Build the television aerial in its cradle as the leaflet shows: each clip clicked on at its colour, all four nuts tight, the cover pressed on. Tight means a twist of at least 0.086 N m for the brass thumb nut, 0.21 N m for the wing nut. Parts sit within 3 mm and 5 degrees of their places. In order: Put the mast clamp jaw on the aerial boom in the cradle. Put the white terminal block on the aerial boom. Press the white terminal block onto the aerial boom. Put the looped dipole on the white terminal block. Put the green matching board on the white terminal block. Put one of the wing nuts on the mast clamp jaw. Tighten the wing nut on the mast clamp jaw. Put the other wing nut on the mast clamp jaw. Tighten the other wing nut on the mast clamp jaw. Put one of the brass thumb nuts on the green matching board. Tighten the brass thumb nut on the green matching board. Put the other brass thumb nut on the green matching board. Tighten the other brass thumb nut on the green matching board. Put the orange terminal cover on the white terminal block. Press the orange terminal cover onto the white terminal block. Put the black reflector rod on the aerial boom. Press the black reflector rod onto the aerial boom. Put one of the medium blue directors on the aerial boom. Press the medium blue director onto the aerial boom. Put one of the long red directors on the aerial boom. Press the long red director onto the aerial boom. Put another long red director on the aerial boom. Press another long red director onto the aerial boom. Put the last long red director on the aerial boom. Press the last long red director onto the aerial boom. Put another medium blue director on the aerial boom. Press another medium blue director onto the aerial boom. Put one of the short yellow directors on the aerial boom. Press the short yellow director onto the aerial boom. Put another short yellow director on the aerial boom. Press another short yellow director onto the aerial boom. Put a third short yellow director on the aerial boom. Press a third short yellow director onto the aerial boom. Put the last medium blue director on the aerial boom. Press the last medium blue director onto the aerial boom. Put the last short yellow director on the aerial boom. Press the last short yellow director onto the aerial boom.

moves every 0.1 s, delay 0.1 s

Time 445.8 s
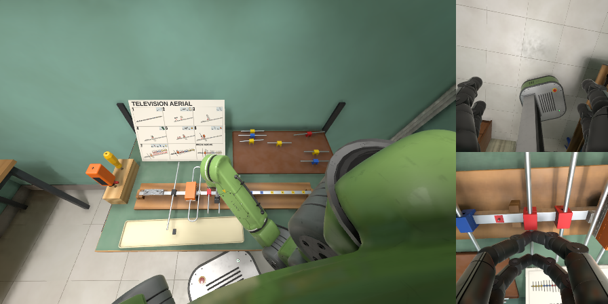C556 R494674330499596527400498501000t517496646i518506645m482505646r482495646e543646263 L383660170500600500484500599126t518574647i518426647m482426647r482574647e441626212 E475555

R524491537495519504500t501488500i500511501m500512500r500488500
R529494545494523505500i500511502m500511501r500489501
R530496549495524505500
R531497550495525504500
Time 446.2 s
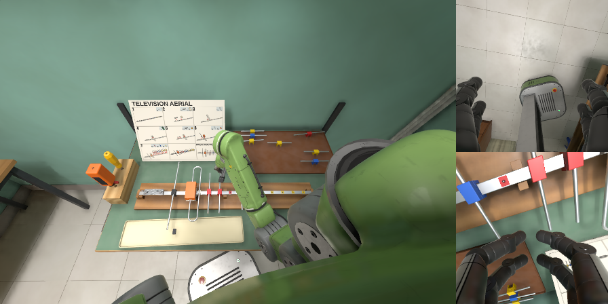C556 R505670349499598519406493533016t518484646i518515646m482516646r482484646e536644276 L383660170500600500484500599126t518574647i518426647m482426647r482574647e441626212 E475555

R532496549495525504500
R532496548495526503500
R531496548494526503500
R531496548495526502500
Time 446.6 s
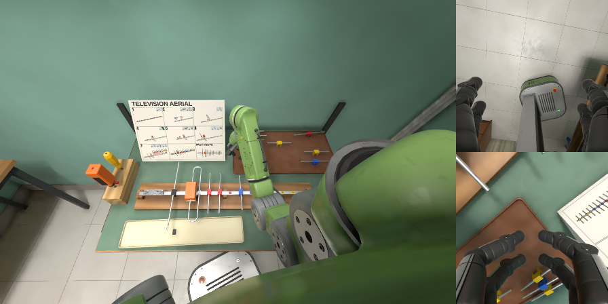C556 R518669370499600509425493566017t518483646i518516646m482517646r482483647e535639296 L383660170500600500484500599126t518574647i518426647m482426647r482574647e441626212 E475555

R531496548495525501500
R529496546495524501500
R526496541496522501500
R520497530498517500500
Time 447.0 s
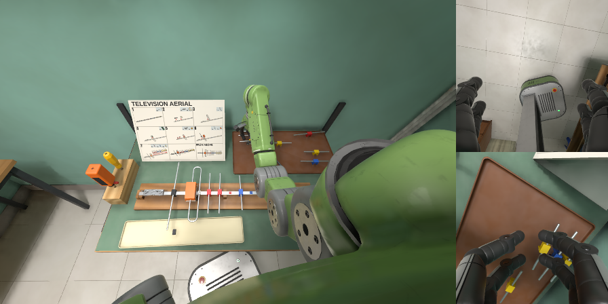C556 R530668389499600501453499588017t518483646i518516646m482517646r482483647e538629315 L383660170500600500484500599126t518574647i518426647m482426647r482574647e441625211 E475555

R513497520499511499500
R506498509500506499500
R502498502501502500500
hold
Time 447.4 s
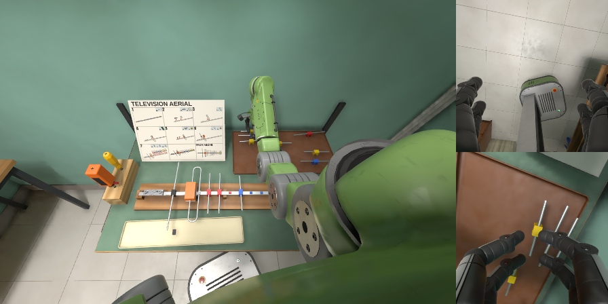C556 R533667394500600499463501593017t518483646i518516646m482517646r482483647e539625320 L383660170500600500484500599126t518574647i518426647m482426647r482574647e441626211 E475555

hold
hold
hold
R499500499
hold
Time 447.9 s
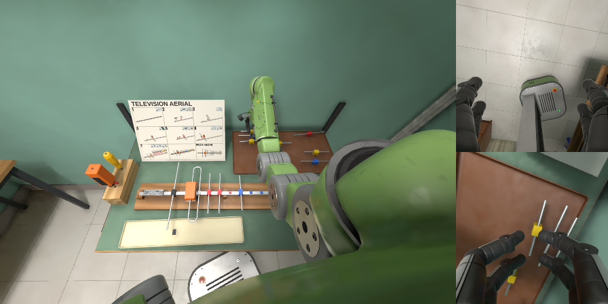C556 R533667394500600500463500593017t518483646i518516646m482517646r482483647e539625320 L383660170500600500484500599126t518574647i518426647m482426647r482574647e441626211 E475555

hold
hold
B501497498
B503488492
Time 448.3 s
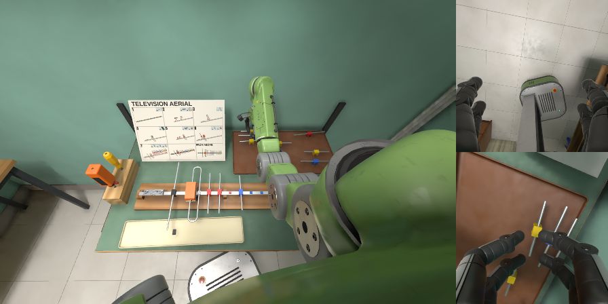C556 R533667394500600500463500593017t518483646i518516646m482517646r482483647e539625320 L383660170500600500484500599126t518574647i518426647m482426647r482574647e441626211 E475555

B505475484
B507462477
B509452470
R506503503 B511445466
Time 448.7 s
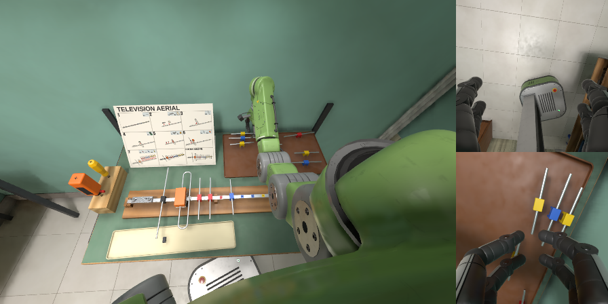C555 R535667395501600500463500593017t518483646i518516646m482517646r482483647e538625321 L384661171500600500484500599126t518574647i518426647m482426647r482574647e442625211 E475555

B511442463
B511442464
B510446466
B509453470
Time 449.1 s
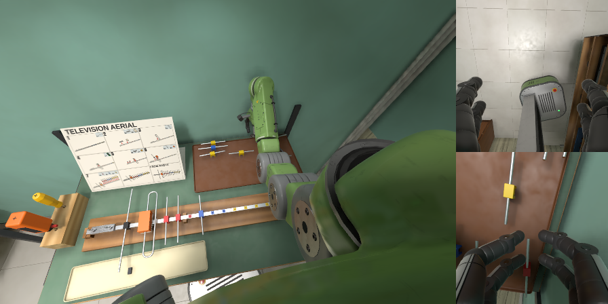C556 R532668394500600500463500593017t518483646i518516646m482517646r482483647e538625319 L383660169500600499484500599126t518574647i518426647m482426647r482574647e440625210 E475555

B507463476
B505474484
B502488492
hold
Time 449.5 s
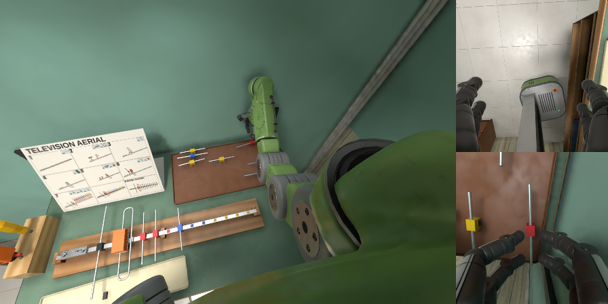C556 R532668394499600500463500593017t518483646i518516646m482517646r482483647e535625318 L382660169499600499484500599126t518574647i518426647m482426647r482574647e438626209 E475555

hold
hold
hold
hold
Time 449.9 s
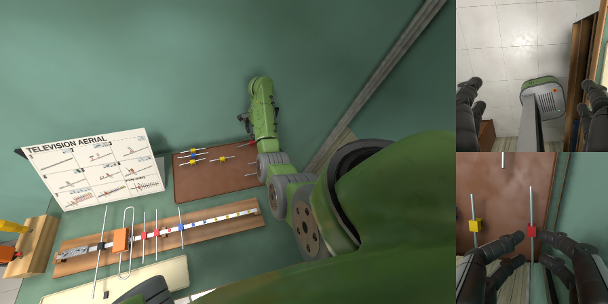C555 R533667395500600500463500593017t518483646i518516646m482517646r482483647e540625321 L383661170500600500484500599126t518574647i518426647m482426647r482574647e443626212 E475555

hold
hold
hold
hold
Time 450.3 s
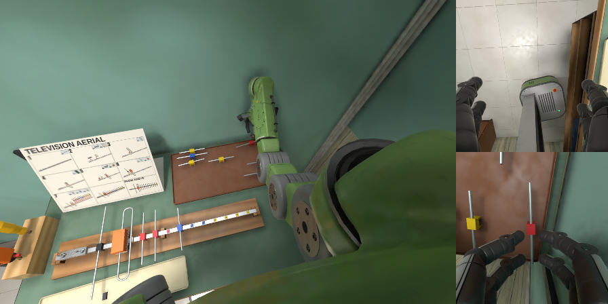C556 R533668394500600500463500593017t518483646i518516646m482517646r482483647e538625320 L383660169500600500484500599126t518574647i518426647m482426647r482574647e441626211 E475555

hold
R500505498e500508500
R500513498
R500521498
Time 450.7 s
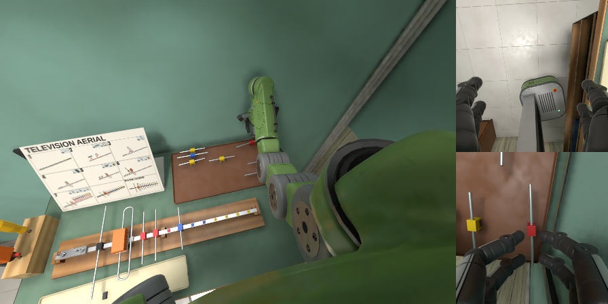C556 R533668394500600500463500593017t518483646i518516646m482517646r482483647e539626320 L383659170500600500484500599126t518574647i518426647m482426647r482574647e441624212 E475555

R500523498
R500522497
R500515498
R500507498
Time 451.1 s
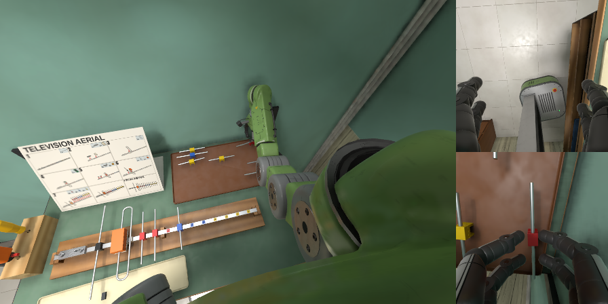C556 R532677393500600500463500593017t518483646i518516646m482517646r482483647e538628318 L383658170500600500484500599126t518574647i518426647m482426647r482574647e441624211 E475555

hold
hold
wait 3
R502499499
hold
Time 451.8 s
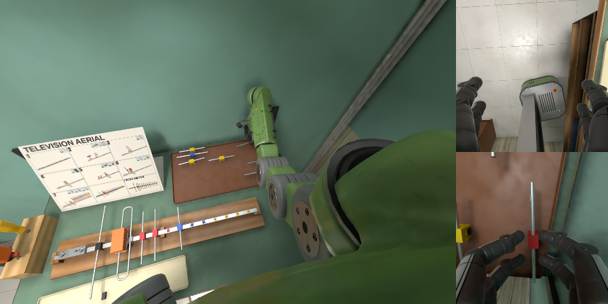C556 R532678393500600500463500593017t518483646i518516646m482517646r482483647e538628318 L383658170500600500484500599126t518574647i518426647m482426647r482574647e441624211 E475555

hold
hold
R501506501e500505501
R501513502500501500500
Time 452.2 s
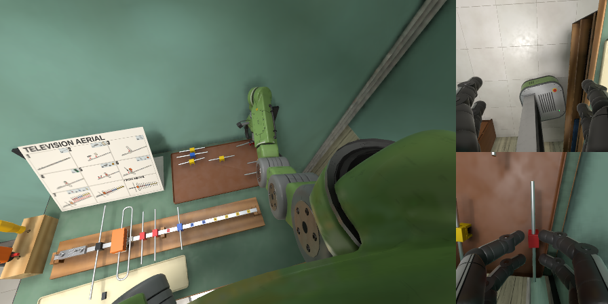C556 R533677393500600500463500593017t518483646i518516646m482517646r482483647e539629318 L383658170500600500484500599126t518574647i518426647m482426647r482574647e441624211 E475555

R501516501
R501513501
R501509499
hold
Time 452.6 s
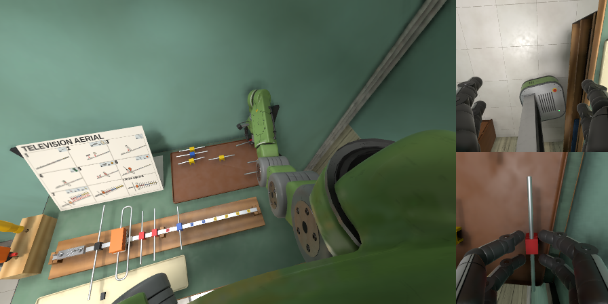C556 R533683394500600499464501593017t518483646i518516646m482517646r482483647e539628318 L383657170500600500484500599126t518574647i518426647m482426647r482574647e441623211 E475555

hold
Rt500502500i500498500m500498500r500503500
Rt500504500i500496500m500495500r500505500
Rt500504500i500496500r500505500
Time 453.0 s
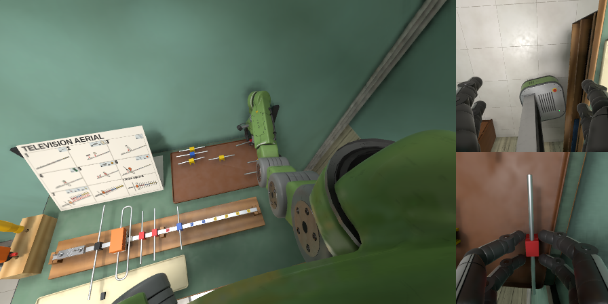C556 R533683394500600500463500593017t518484646i518516646m482517646r482483647e539628318 L383657170500600500484500599126t518574647i518426647m482426647r482574647e441623211 E475555

Rt500504500i500495500m500495500r500505500
Rt500501500i500499500m500499500r500502500
Rt500504498i500493497m500493497r500507497
Rt500510496i500486494m500486494r500515494
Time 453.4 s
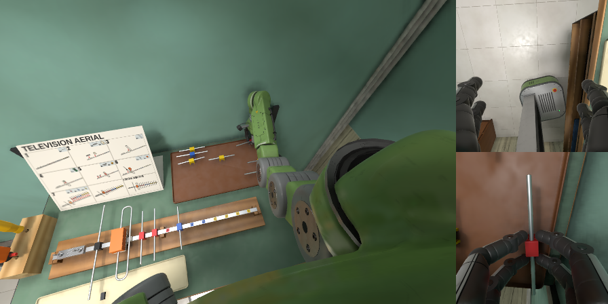C556 R533683394500600500463500593009t518488647i518512647m482512647r482488647e539628318 L383657170500600500484500599126t518574647i518426647m482426647r482574647e441623211 E475555

Rt500512495i500483492m500483492r500517492
Rt500509496i500486494m500486494
hold
hold
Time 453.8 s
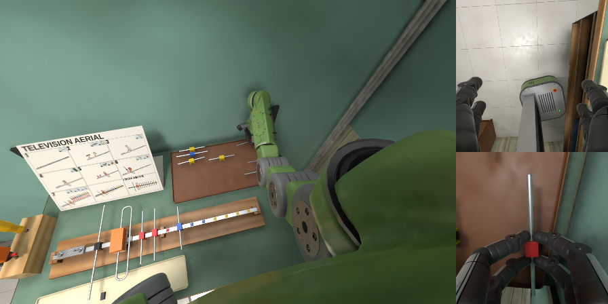C556 R533683394500600500463500593001t519491645i518508645m482508645r482492646e539628318 L383657170500600500484500599126t518574647i518426647m482426647r482574647e441623211 E475555

R496493494500498500500
R490487486500495500500
R480486474500490500500
R472488463500486500500
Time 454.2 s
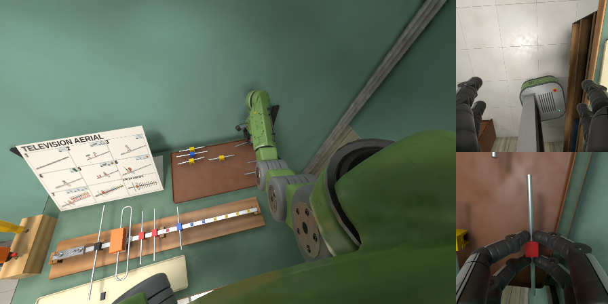C556 R529679389500600500457500590001t519491645i518508645m482508645r482492646e537632313 L383657170500600500484500599126t518574647i518426647m482426647r482574647e441623211 E475555

R465490455500484500500
R463491453499483500500
R462492452499483500500
R463493453499483500500
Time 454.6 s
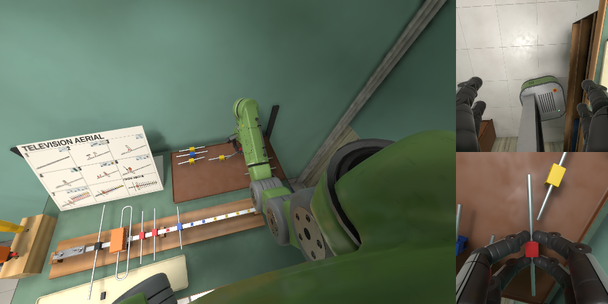C556 R516675372500600501439499579001t519491645i518508645m482508645r482492646e534637303 L383657170500600500484500599126t518574647i518426647m482426647r482574647e441623211 E475555

R463494453499482500500
R463493453499482500500
R463493452498482500500
R463493452499482500500
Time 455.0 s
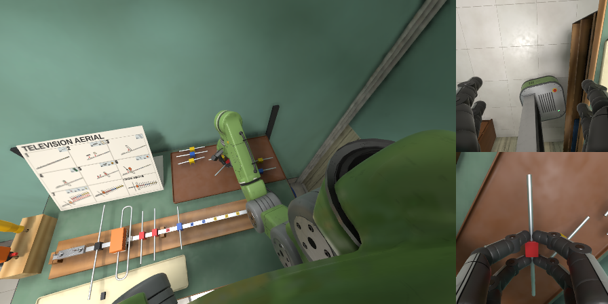C556 R498672350500600501419500558001t519491645i518508645m482508645r482492646e531638286 L383657170500600500484500599126t518574647i518426647m482426647r482574647e441623211 E475555

R463493452499483500500
R463493452499483501500
R463493453499482501500
R463493453499482500500
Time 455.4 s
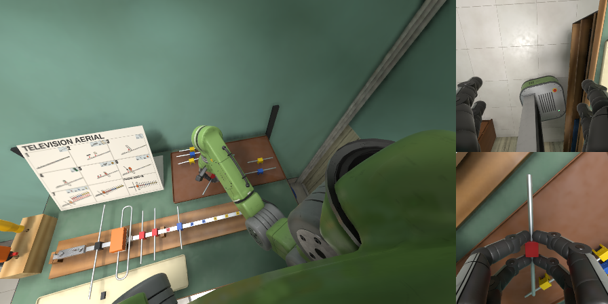C556 R483669330500600501407499536001t519491645i518508645m482508645r482492646e531635277 L383657170500600500484500599126t518574647i518426647m482426647r482574647e441623212 E475555

R463493452499482500500
R463492452499482501500
R463492452499483501500
R463493453499483500500
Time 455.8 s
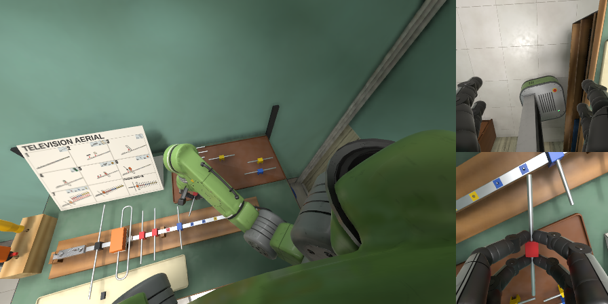C556 R467666310500600501401500511001t519491645i518508645m482508645r482492646e528631272 L383657170500600500484500599126t518574647i518426647m482426647r482574647e441623212 E475555

R463493453499482500500
R464494453499482501500
R466500456499484501500
R470508461499486501500
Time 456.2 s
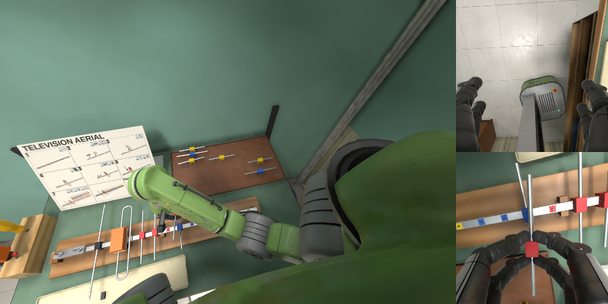C556 R454664293500600501401500489001t519491645i518508645m482508645r482492646e523629271 L383657170500600500484500599126t518574647i518426647m482426647r482574647e441623212 E475555

R481515475499491501500
R492518489499495501500
R499513497
Re506482498
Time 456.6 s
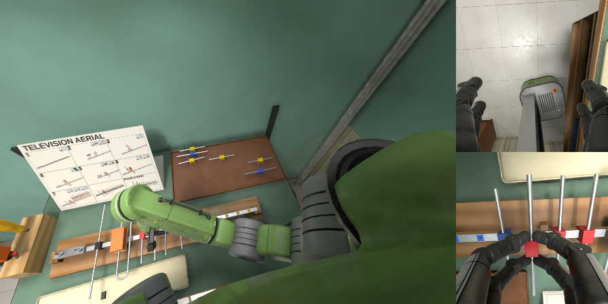C555 R447670284500600500403500478001t519491645i518508645m482508645r482492646e518634269 L383657170500600500484500599126t518574647i518426647m482426647r482574647e442623212 E475555

hold
Re505478498
Re505478499
Re505478499
Re505478499
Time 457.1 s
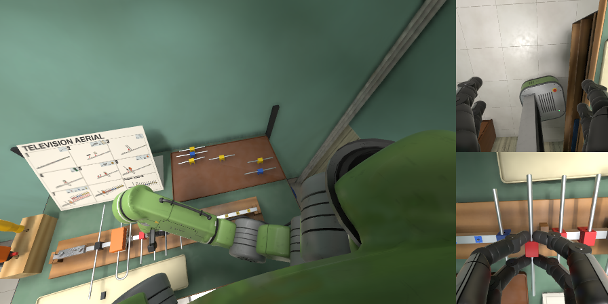C555 R447670284499600500403500477001t519491645i518508645m482508645r482492646e518634269 L383657170500600500484500599126t518574647i518426647m482426647r482574647e441623212 E475555

R501500501
hold
hold
hold
R501500500
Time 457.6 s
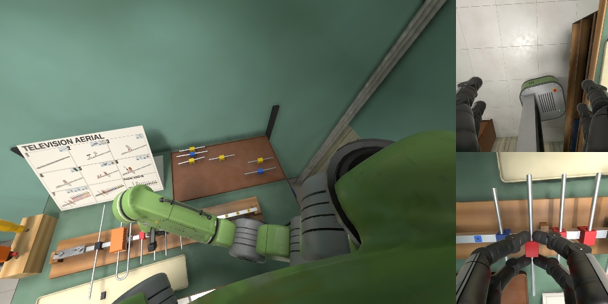C556 R447670284499600500403499478001t519491645i518508645m482508645r482492646e518634269 L383657170500600500484500599126t518574647i518426647m482426647r482574647e441623212 E475555

R502502499
R502504499
R502505499
R501504499e501497500 Le500501500
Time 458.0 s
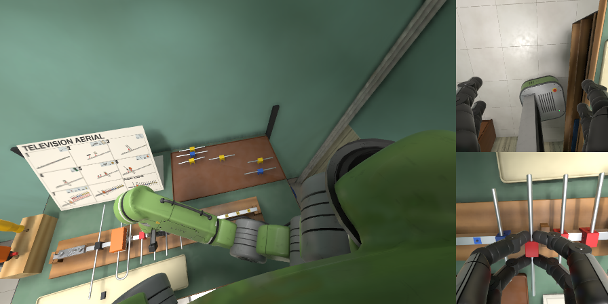C555 R447672284500600500403500478001t519491645i518508645m482508645r482492646e518635269 L383657170500600500484500599126t518574647i518426647m482426647r482574647e441623212 E475555

R501503500
R501502500500499500500
R501503500
R501503500500500500500
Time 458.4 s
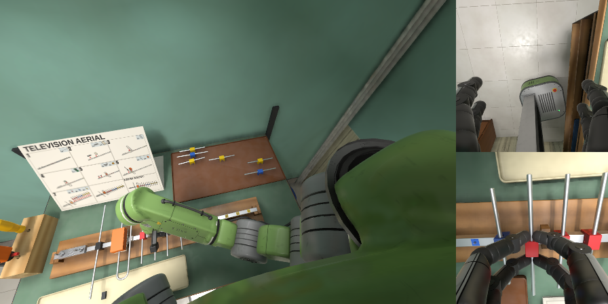C555 R447674284500600500403500477001t519491645i518508645m482508645r482492646e519635269 L383658170500600500484500599126t518574647i518426647m482426647r482574647e441624212 E475555

R501504500
R501504500
R501504500
R501503500
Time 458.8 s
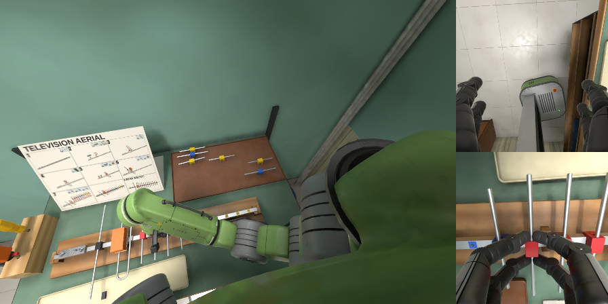C555 R447676284500600500403500477001t519491645i518508645m482508645r482492646e519636269 L383658170500600500484500599126t518574647i518426647m482426647r482574647e441624212 E475555

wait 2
Rt500506498i500491496m500490495r500511495
Rt500502500i500497499m500496499r500504499
Rt500499500i500501500m500501500r500499500
Ri500501500m500501500r500499500
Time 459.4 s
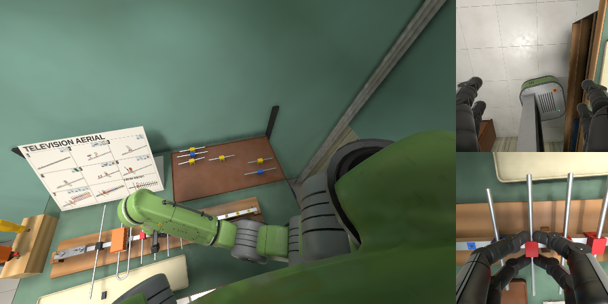C555 R447676284500600500403500477002t519491646i518509645m482509646r482491646e519636269 L383658170500600500484500599126t518574647i518426647m482426647r482574647e441624212 E475555

R501501500t500498500i500502500m500502500r500498500
Rt500497500i500502500m500503500r500497500
Rt500493500i500507500m500507500r500492500
Rt500491501i500510501m500510501r500490501
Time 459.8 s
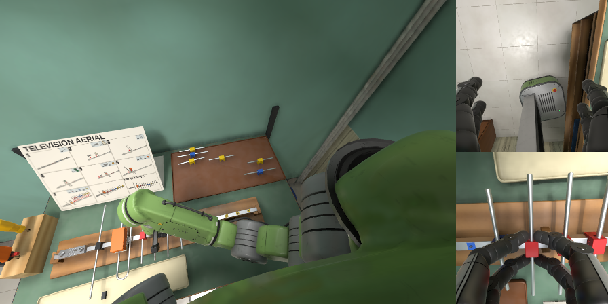C555 R447677284500600500403500477008t519487645i518511645m482512645r482488646e519636269 L383658170500600500484500599126t518574647i518426647m482426647r482574647e441624212 E475555

Rt500492501i500511502m500511501r500490501
Rt500497501m500506501r500496501
R501499500i500502501m500501501
R501496500i500499500r500501500
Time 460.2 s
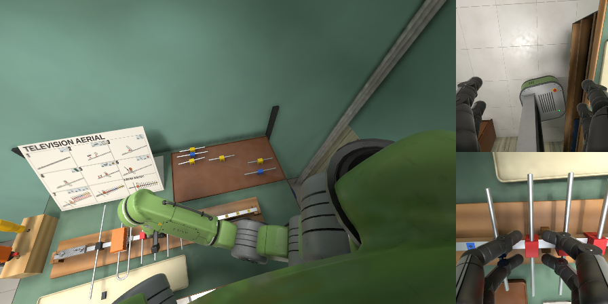C556 R447677284500600500403500477025t519480646i518521647m482521646r482480647e519637269 L383658170500600500484500599126t518574647i518426647m482426647r482574647e441624212 E475555

R502492500
R501491500
R501492500
R501494500
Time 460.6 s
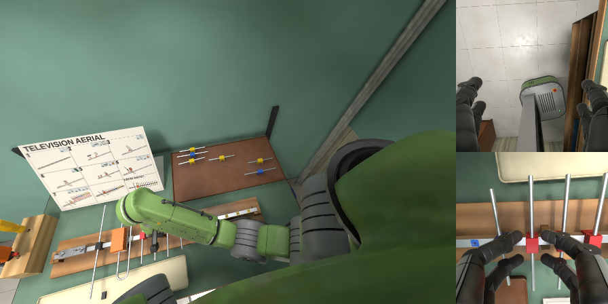C555 R447673284500600500403500477023t519481646i518520646m482520647r482480647e519635269 L383658170500600500484500599126t518574647i518426647m482426647r482574647e441624212 E475555

hold
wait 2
R501500501501500500500t500505500i500495500m500494500r500505500
R501499502503500501500
R500498502505500501500t500505500m500494500r500505500
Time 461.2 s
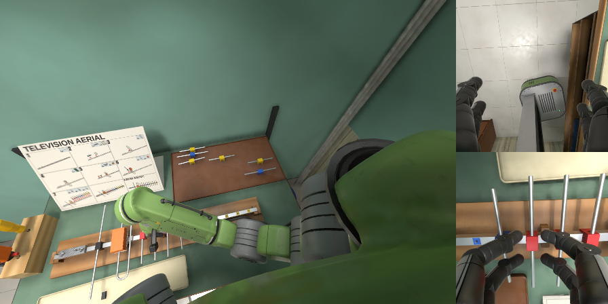C555 R447673284500600501403500477019t519483646i518518647m482517647r482482647e519635269 L383658170500600500484500599126t518574647i518426647m482426647r482574647e441624212 E475555

R500498502506500501500t500505500i500495500m500494500r500505500
R500498502506500501500t500505500i500495500m500494500r500505500
R501498502505500502500t500505500i500495500m500494500r500505500
R501498502505500502500t499505500i500495500m500494500r500505500
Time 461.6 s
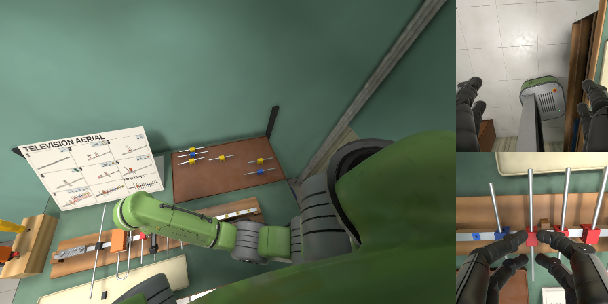C555 R446672285498600509403500477007t519489646i518512647m482510647r482488647e520636268 L383658170500600500484500599126t518574647i518426647m482426647r482574647e441624212 E475555

R501498503505500501500t499505500i500495500m500495500r500505500
R501498503506500501500t500504500i500495500r500505500
R500498502506500501500t500501500i500498499m500497499r500502499
R500498502505499501500t500506497i500491496m500490495r500509496
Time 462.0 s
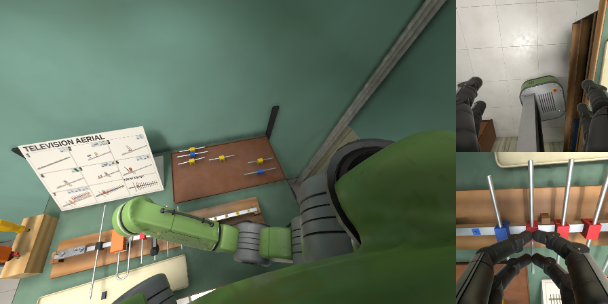C556 R446672287496598517403500477000t518494647i518508647m482506648r482492647e521636266 L383658170500600500484500599126t518574647i518426647m482426647r482574647e441624212 E475555

R500498503505499502500t500512494i500483491m500482490r500517491
R501500502504500502500t500512494i500483491m500481490r500518491
R501503501t500504498i500493497m500492497r500508497
R501504500501500500500t500502499i500496499m500495498r500505498
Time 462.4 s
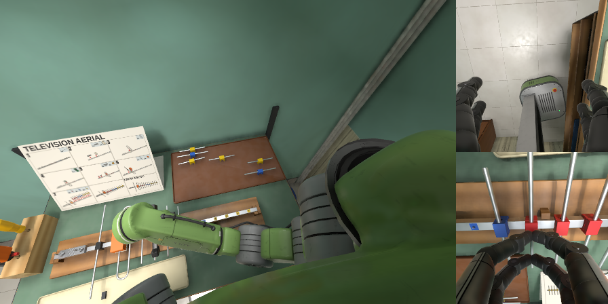C555 R446671288494597523403500476000t518495646i518506646m482504646r482494646e522637266 L383658170500600500484500599126t518574647i518426647m482426647r482574647e441624212 E475555

R501505500
R501506500t500505498i500492497m500491496r500509496
R501508500t500512494i500483492m500482490r500518491
R502510501t500517491i500477487m500475485r500525486
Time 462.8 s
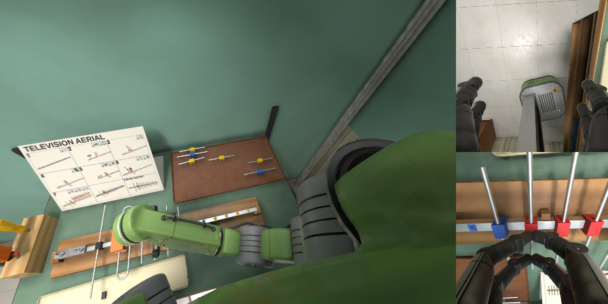C555 R445672288494597524403499476000t518495646i518506646m482505647r482493647e521637266 L383658170500600500484500599126t518574647i518426647m482426647r482574647e441624212 E475555

R502511501i500477487
R501513501
R500500501500500500500
R501500501
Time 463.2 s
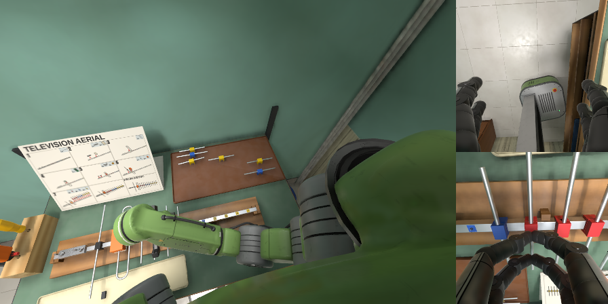C555 R445673288493597523403499476000t518495645i518505645m482504646r482494646e521638266 L383658170500600500484500599126t518574647i518426647m482426647r482574647e440624212 E475555

hold
hold
hold
hold
